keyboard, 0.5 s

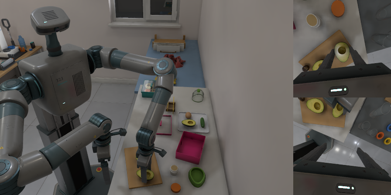R -186 813 651, 0 100 0, 14 0 -99, 128. L -17 946 718, 0 100 0, -30 0 -95, 62. Base. Camera 989, -1 56 83, 100 2 0

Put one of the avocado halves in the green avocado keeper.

L> d16 r41 w1 q6 x3
